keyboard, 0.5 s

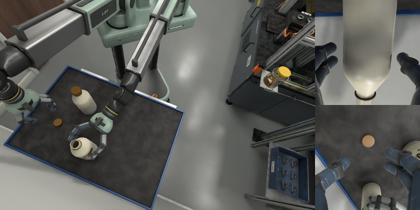R -388 610 217, 0 100 0, 62 0 78, 54, tips 0 -36 145, 12 35 147, -12 35 147. L -223 644 99, -57 29 -77, 80 0 -60, 94, tips 0 55 145, 12 -55 147, -12 -56 147. Camera 1705, 9 91 41, 100 -10 0

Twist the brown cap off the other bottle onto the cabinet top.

R> x1 L> d18 r11 w23 z11 thumb 0 -3 1 middle 0 1 0
